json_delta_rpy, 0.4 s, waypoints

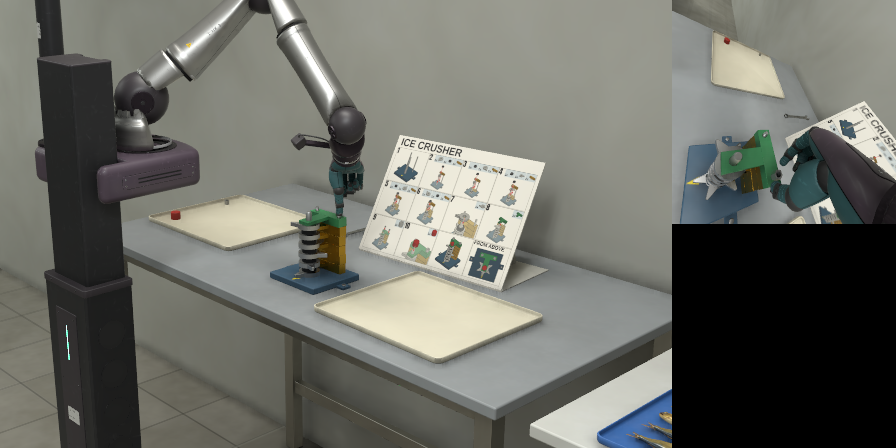R 375 -284 170, 0 -1 -100, 67 74 0, 13, tips 15 27 125, 15 67 125, 7 44 74, -10 41 66, -22 39 60. Base. Camera -1142 -1862 813, 66 69 -30, 72 -69 0

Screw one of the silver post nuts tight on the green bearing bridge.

{"arm": {"position": {"x": -1.0, "y": -1.0, "z": 0.0}, "rotation": {"roll": 0.6, "pitch": 0.2, "yaw": 57.0}, "thumb": {"thumb_x": -0.1, "thumb_y": 0.1, "thumb_z": 0.0}, "index": {"index_x": 0.4, "index_y": 0.1, "index_z": 0.0}, "middle": {"middle_x": -0.1, "middle_y": -0.3, "middle_z": -0.2}, "ring": {"ring_x": -0.1, "ring_y": 0.2, "ring_z": -1.2}, "little": {"little_x": 0.2, "little_y": 0.0, "little_z": 0.0}}, "base": {"forward": -0.1, "left": 0.1, "turn_left": 0.0}}
